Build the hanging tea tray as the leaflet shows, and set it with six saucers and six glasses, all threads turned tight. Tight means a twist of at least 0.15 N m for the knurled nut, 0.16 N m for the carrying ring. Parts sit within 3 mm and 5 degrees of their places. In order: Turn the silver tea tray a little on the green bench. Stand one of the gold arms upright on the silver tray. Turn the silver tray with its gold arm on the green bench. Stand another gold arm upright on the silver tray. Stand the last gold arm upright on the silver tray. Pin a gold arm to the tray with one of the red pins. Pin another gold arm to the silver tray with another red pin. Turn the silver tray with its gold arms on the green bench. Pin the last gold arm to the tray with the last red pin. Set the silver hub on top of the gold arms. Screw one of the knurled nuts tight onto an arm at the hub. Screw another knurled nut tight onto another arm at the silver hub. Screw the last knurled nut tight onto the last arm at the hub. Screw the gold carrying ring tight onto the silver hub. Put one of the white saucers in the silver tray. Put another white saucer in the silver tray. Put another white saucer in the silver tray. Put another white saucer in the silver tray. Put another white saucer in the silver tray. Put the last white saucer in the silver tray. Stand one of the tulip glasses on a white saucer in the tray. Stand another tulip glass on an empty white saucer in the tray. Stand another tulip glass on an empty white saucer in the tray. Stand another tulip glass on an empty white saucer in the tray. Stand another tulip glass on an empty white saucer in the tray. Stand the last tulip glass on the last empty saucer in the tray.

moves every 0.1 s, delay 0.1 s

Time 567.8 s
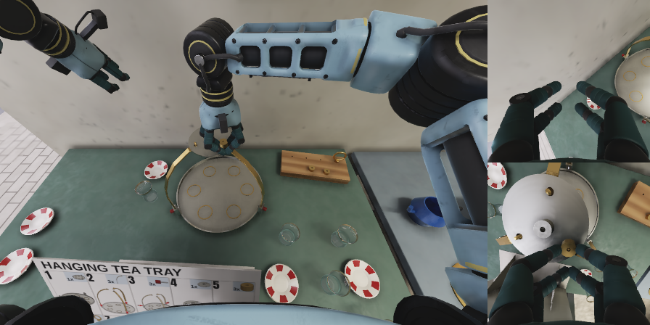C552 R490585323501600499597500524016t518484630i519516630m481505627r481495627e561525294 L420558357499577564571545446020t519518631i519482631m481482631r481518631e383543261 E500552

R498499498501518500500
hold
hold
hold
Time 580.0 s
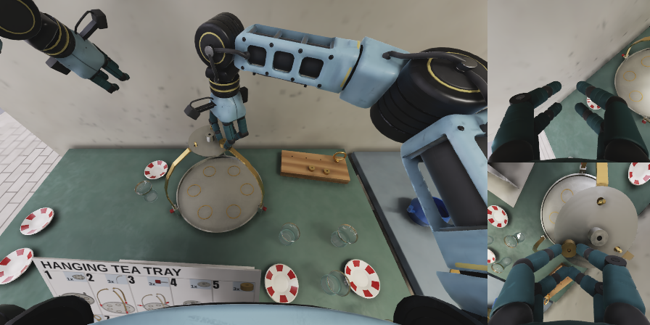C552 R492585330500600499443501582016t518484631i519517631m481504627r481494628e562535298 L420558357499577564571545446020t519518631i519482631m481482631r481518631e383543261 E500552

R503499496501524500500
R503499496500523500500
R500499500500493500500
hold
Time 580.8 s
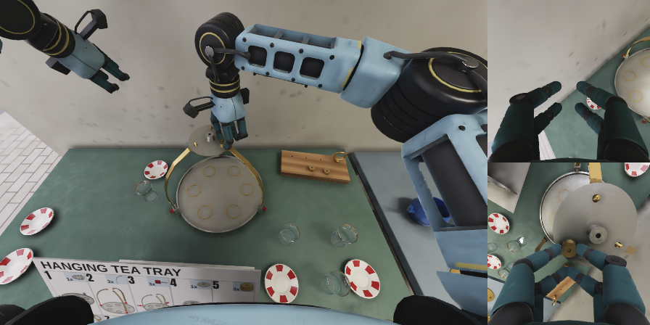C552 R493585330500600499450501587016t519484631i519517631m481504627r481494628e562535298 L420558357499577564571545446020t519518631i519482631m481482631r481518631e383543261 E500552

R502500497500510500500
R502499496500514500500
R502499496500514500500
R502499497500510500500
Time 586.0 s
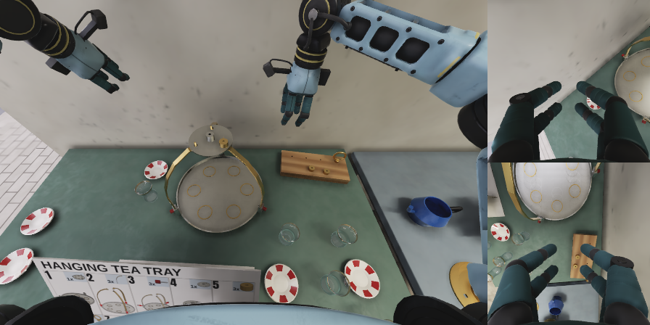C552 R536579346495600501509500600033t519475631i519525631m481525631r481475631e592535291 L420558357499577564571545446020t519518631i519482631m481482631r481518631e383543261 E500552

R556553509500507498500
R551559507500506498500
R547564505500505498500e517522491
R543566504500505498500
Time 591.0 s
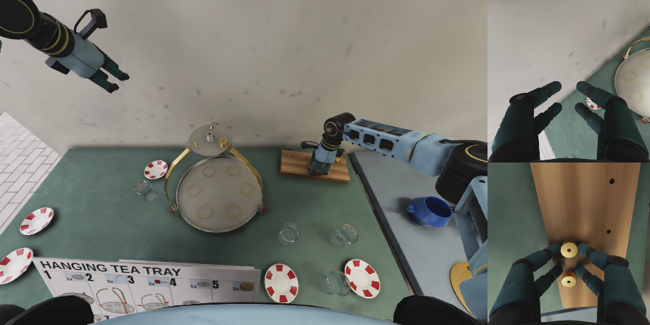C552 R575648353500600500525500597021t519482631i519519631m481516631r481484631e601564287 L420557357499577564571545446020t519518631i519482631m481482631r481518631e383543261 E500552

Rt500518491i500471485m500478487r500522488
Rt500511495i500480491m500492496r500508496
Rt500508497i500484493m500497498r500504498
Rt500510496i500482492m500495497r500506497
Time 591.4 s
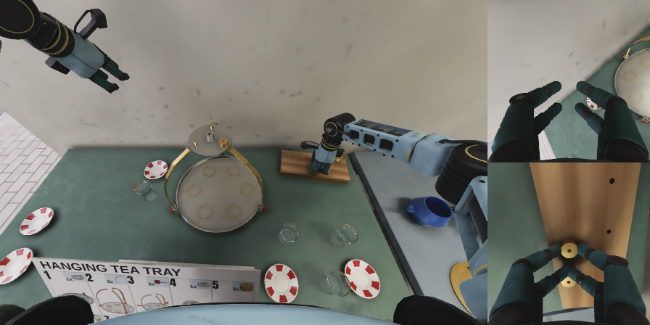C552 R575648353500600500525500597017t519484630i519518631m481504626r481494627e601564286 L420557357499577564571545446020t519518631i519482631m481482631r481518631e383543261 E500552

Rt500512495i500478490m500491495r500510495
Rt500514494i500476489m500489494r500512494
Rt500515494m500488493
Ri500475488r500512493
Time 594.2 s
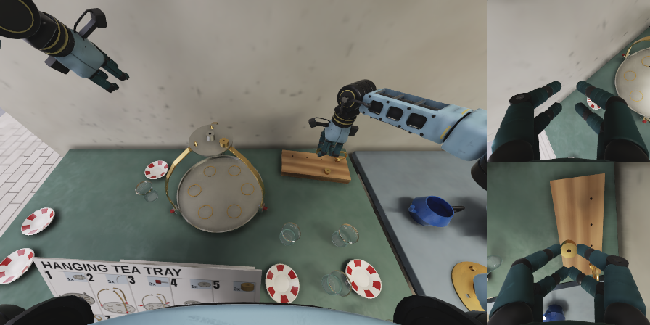C552 R574623353499600500524500597017t519484630i519517630m481505626r481494627e603552284 L420557357499577564571546446020t519518631i519482631m481482631r481518631e381543261 E500552

B500539499
B500528500
hold
hold
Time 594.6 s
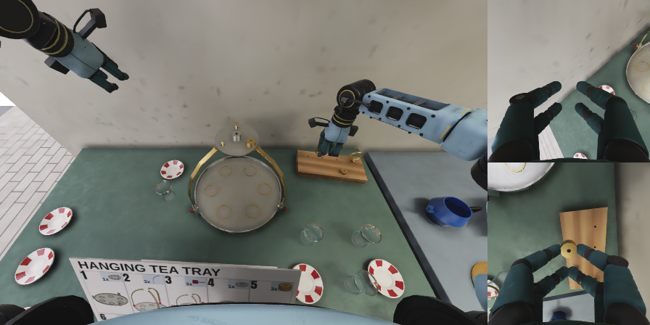C552 R576622353501600500524500597017t519483630i519517630m481505626r481494627e609552284 L421558357500577564572545446020t519518631i519482631m481482631r481518631e386543261 E500552

hold
hold
hold
hold
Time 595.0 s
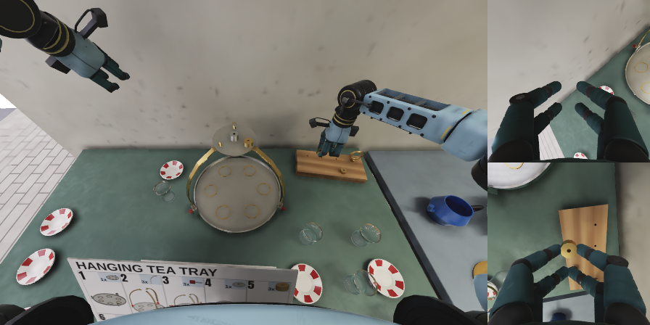C552 R574623353499600500524501597017t519483630i519517630m481505626r481494627e604552284 L420557357499577564571546446020t519518631i519482631m481482631r481518631e381543261 E500552

hold
R502500499
hold
hold
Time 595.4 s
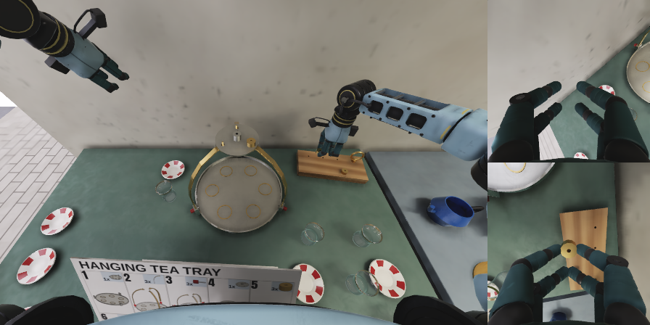C552 R575623353500600500524500597017t519483630i519517630m481505626r481494627e606552284 L420557357499577564571545446020t519518631i519482631m481482631r481518631e383543261 E500552

hold
R497492498500501500500
R494484496500503501500
R487471494501506501500
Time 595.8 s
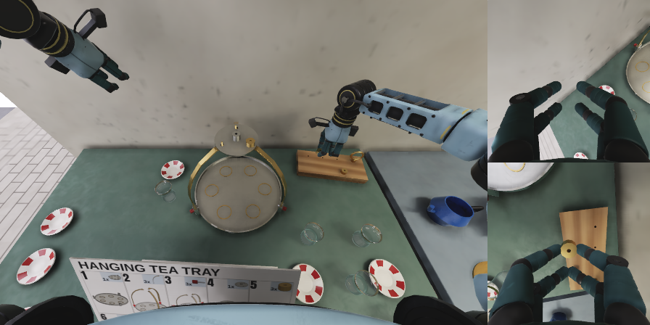C552 R575623353500600500524500597017t519483630i519517630m481505626r481494627e606552284 L420557357499577564571545446020t519518631i519482631m481482631r481518631e383543261 E500552

R480459491501509502500
R469448487501513503500
R460441483500517504500
R452441480499520504500
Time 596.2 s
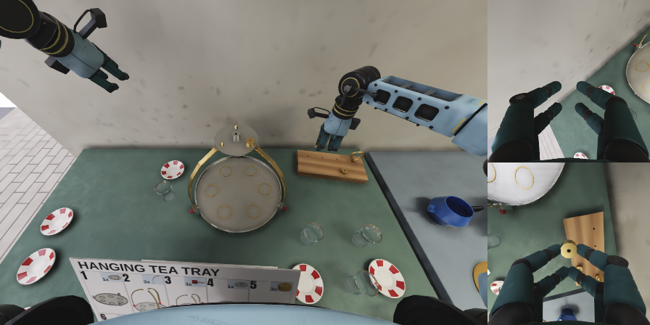C552 R569611350498600501533500594017t519483630i519517630m481505626r481494627e607548283 L420557357499577564571545446020t519518631i519482631m481482631r481518631e383543261 E500552

R446443478499523504500
R441448476498525504500e483475509
R437452475498526504500
R434457473497527503500
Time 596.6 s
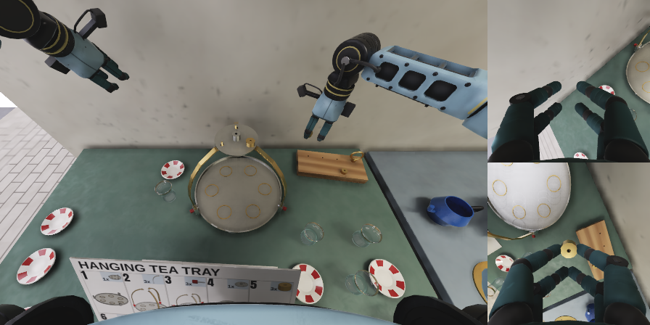C552 R552593344494600502554502584017t519483630i519517630m481505626r481494627e605541284 L420557357499577564571545446020t519518631i519482631m481482631r481518631e383543261 E500552

R431462472497528502500
R428466471497529501500
R427469471497530501500
R426473470497530499500
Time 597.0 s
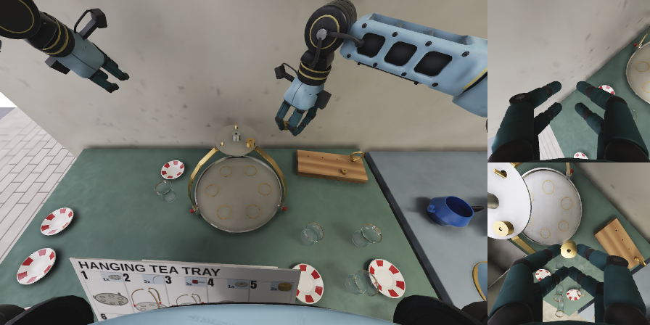C552 R531580336492600502577505563017t519483630i519517630m481505626r481494627e595533288 L420557357499577564571545446020t519518631i519482631m481482631r481518631e383543261 E500552

R426477470496530498500e443476512
R427482470497529497500
R431488472498528496500
R440498475499524496500
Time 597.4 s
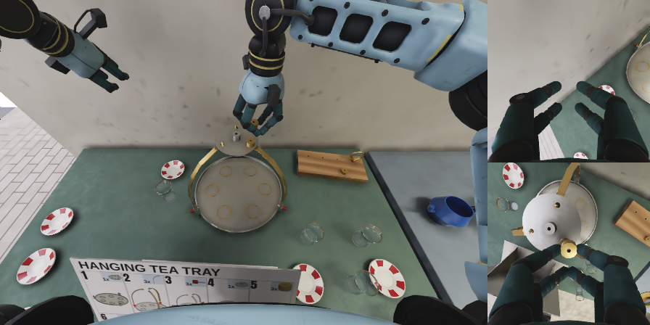C552 R507572326495600500594504534017t519483630i519517630m481505626r481494627e578525292 L420557357499577564571545446020t519518631i519482631m481482631r481518631e383543261 E500552

R453507480499520497500
R469516486499513498500
R483520492500508499500
R493519496
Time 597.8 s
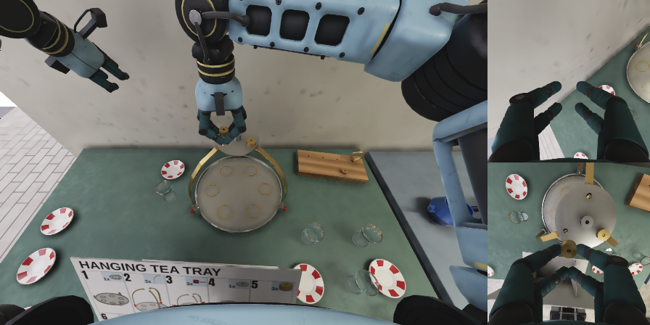C552 R490573320500600499599500510017t519483630i519517630m481505626r481494627e562523293 L420557357499577564571545446020t519518631i519482631m481482631r481518631e384543261 E500552

R498516497
hold
R501504498
hold
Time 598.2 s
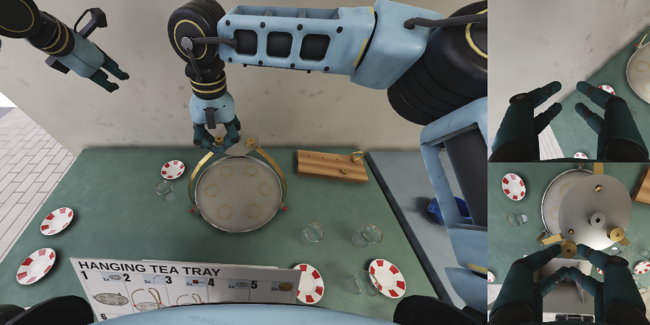C552 R487578318501600499600499507017t519483630i519517630m481505626r481494627e560525294 L420557357499577564571545446020t519518631i519482631m481482631r481518631e384543261 E500552

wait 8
R502499499
hold
hold
hold
R502501501
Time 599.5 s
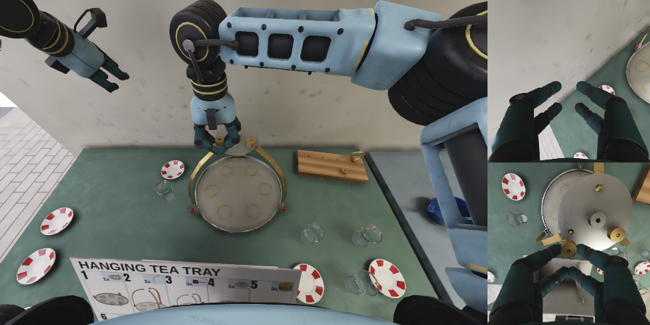C552 R488579319500600499600500507017t519483630i519517630m481505626r481494627e560525294 L420557357499577564571545446020t519518631i519482631m481482631r481518631e384543261 E500552

R502502504
R503504507
R504505509
R504505509500500501500
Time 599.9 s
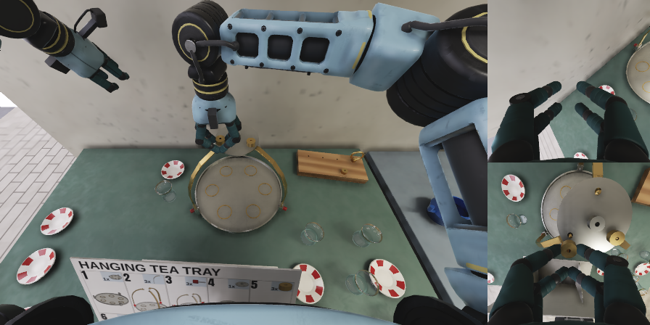C552 R488579320500600499600500507017t519483630i519517630m481505626r481494627e560525294 L420557357499577564571545446020t519518631i519482631m481482631r481518631e384543261 E500552

R503504508
hold
hold
hold
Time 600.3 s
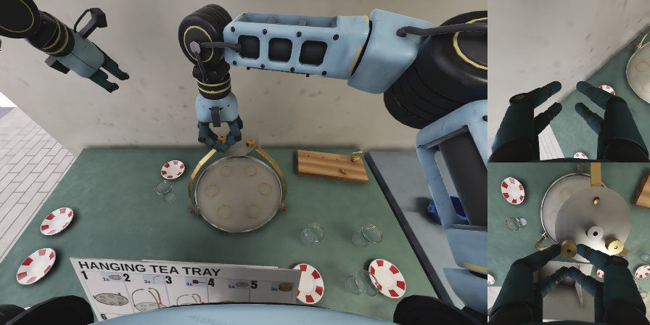C552 R489581323500600499600500507017t519483630i519517630m481505626r481494627e560527295 L420557357499577564571545446020t519518631i519482631m481482631r481518631e383543261 E500552

hold
R501500499
R501502499
R501504499
R501505499
R501505499
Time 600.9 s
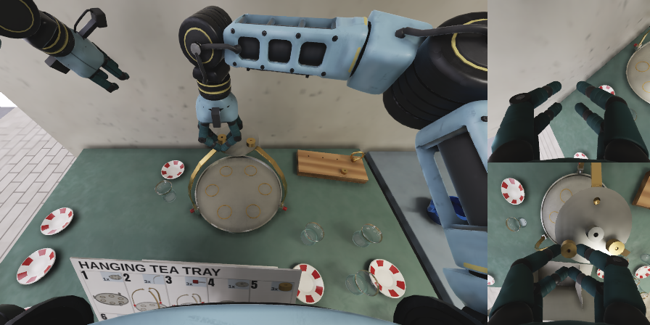C552 R488582323500600499600500507017t519483630i519517630m481505626r481494627e560527295 L420557357499577564571545446020t519518631i519482631m481482631r481518631e384543261 E500552

R501505499
R501506499
R501506499
R501505499501500499500
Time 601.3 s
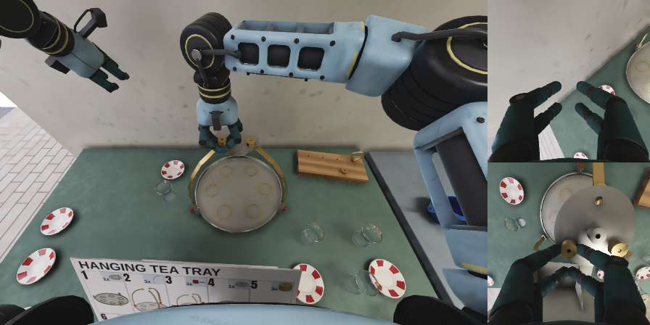C552 R488584323500600499600500507017t519483630i519517630m481505626r481494627e560528295 L420557357499577564571545446020t519518631i519482631m481482631r481518631e384543261 E500552

hold
R501499499500500500500
hold
hold
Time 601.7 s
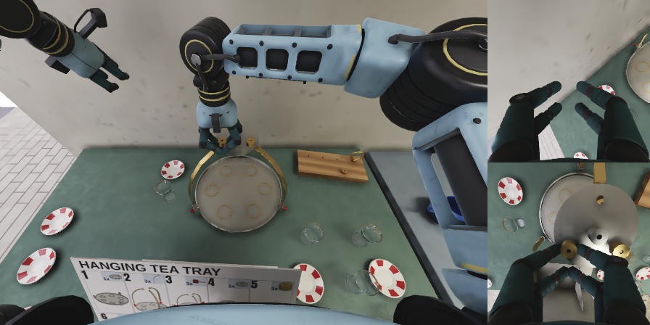C552 R488585323500600500600500507017t519483630i519517630m481505626r481494627e560528296 L420557357499577564571545446020t519518631i519482631m481482631r481518631e384543261 E500552

hold
hold
hold
R498500500501520500500
R495500500500540500500
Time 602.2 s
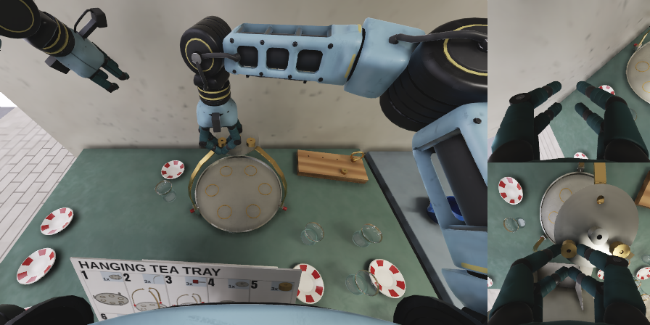C552 R488584323500600499600500507017t519483630i519517630m481505626r481494627e560528295 L420557357499577564571545446020t519518631i519482631m481482631r481518631e384543261 E500552

R493499501500556500500
R493499503500562500500
R493499505500564500500
R494500506500564500500
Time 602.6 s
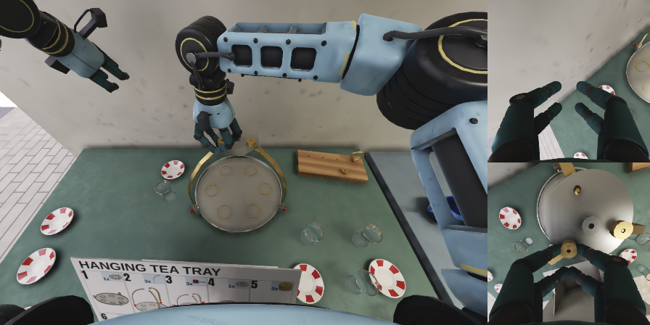C552 R486584324500600499591500458017t518483630i519517630m481505626r481494627e557527295 L420557357499577564571545446020t519518631i519482631m481482631r481518631e384543261 E500552

R496500507500564500500
R497499507501564500500e488492495
R499499508501565500500e488492495
R500499509500565500500e489492495
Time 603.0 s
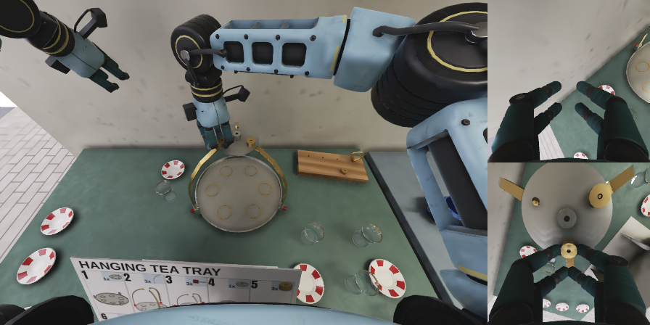C552 R484584326500600499540500408017t518483630i519517630m481505626r481494627e554525294 L420557357499577564571545446020t519518631i519482631m481482631r481518631e384543261 E500552

R502499509500565500500
R504499508500561500500
R504499505501544500500
hold
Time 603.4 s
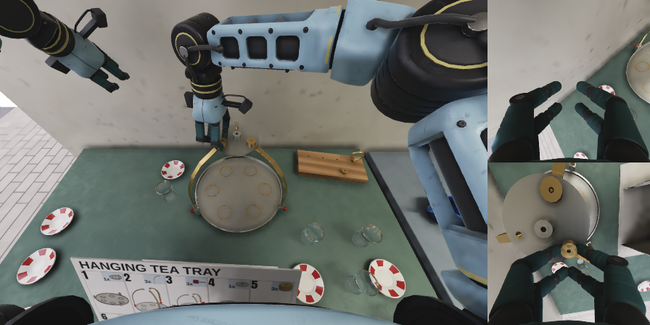C552 R484585329500600500478499403017t518484630i519517630m481505626r481494627e551522292 L420557357499577564571545446020t519518631i519482631m481482631r481518631e384543261 E500552

hold
R502499499500503500500
Rt500512495m500491495r500509495
hold
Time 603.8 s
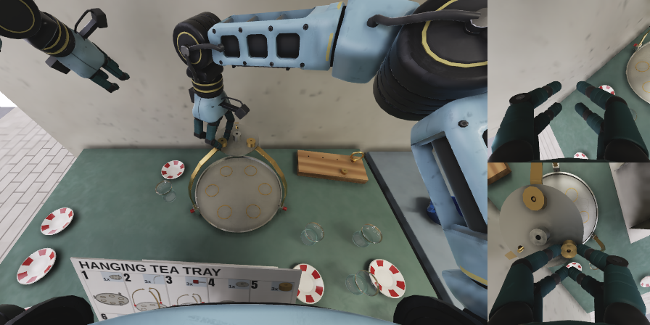C552 R484585330500600500450500413017t518483630i519517630m481505626r481494627e551521291 L420557357499577564571545446020t519518631i519482631m481482631r481518631e384543261 E500552

hold
R500499497500488500500t500506498i500488496m500495498r500505498
R499499495500474499500t501500500i500501500m500500501r500501500
R499499492500454499500t500498500i500502500m500502500r500498500
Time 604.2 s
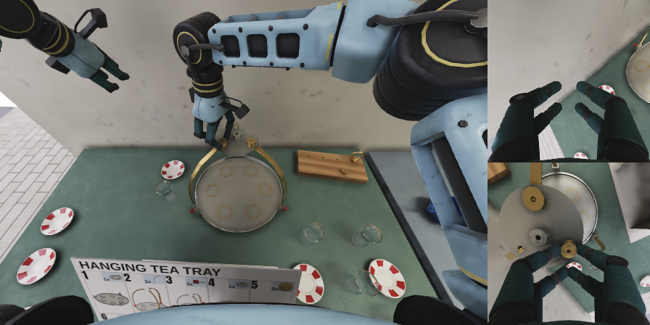C552 R484585330500600500450500414017t518483630i519517630m481505626r481493627e551521291 L420557357499577564571545446020t519518631i519482631m481482631r481518631e384543261 E500552

R499499489500439499500t500496500i500504500m500504500r500496500
R501499487500429500500t500496500i500503500m500504500r500496500
R503499487500425500500t500497500i500503500
R506500488500423500500t500499500i500501500m500510502r500492502
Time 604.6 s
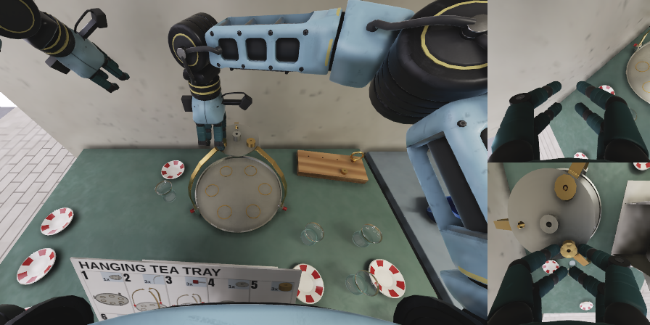C552 R484584327501600500509500400025t519479630i519521631m481508627r481490627e552523293 L420557357499577564571545446020t519518631i519482631m481482631r481518631e384543261 E500552

R508500489500423500500t500499500i500501500m500511503r500491503
R510500491500423500500m500511503r500491503
R511499493500425500500r500493502e513507504
R511499495500435500500m500505501e511506503
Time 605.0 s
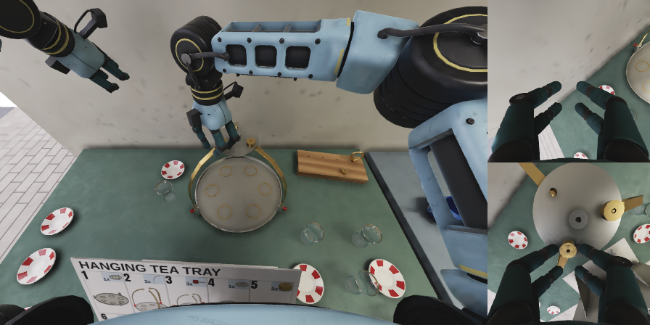C552 R486584324501600501581500442028t519478630i519522631m481518630r481482630e556526294 L420557357499577564571545446020t519518631i519482631m481482631r481518631e384543261 E500552

R509499497500449500500t500500501m500503501
R506500498499468500500
R504500499500483500500
Rr500499500
